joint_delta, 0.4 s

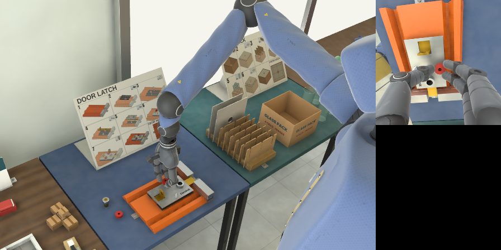R joints 106 26 -128 113 -56 2 -158, 668 -108 66, -1 0 -100, 88 -48 -1, 16, tips 0 -19 176, 15 20 177, -15 19 178. Torso joints 787. Base. Camera 73 862 1283, 37 -68 -64, -85 -52 7

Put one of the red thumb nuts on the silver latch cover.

R495497494496507495499485t500507497i500495499m500494498 B500500500
